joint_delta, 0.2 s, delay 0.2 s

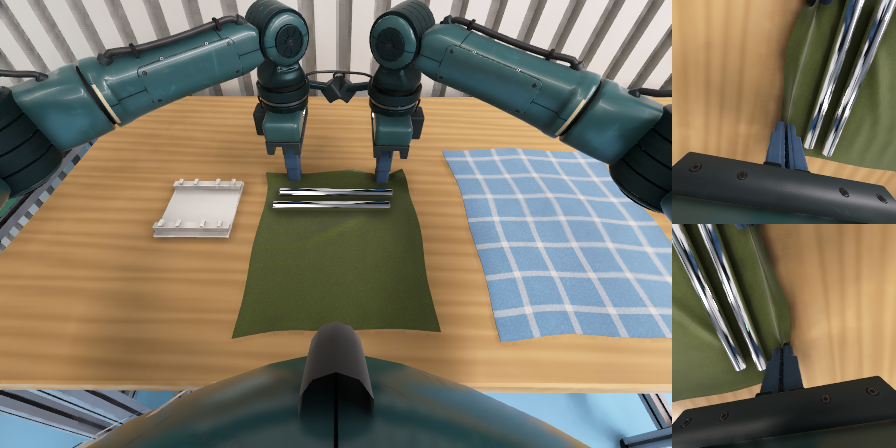R joints 83 20 -77 79 81 -98 -31, 525 -76 21, 1 1 -100, 100 -4 1, 2. L joints 86 18 -82 75 85 -96 -36, 530 69 21, -1 -1 -100, -100 4 1, 2. Torso joints 264. Base. Head 0 49. Camera 107 0 369, 66 0 -75, 0 -100 0

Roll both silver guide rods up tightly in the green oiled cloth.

R503501502501502495501502 L504499502499502495500499
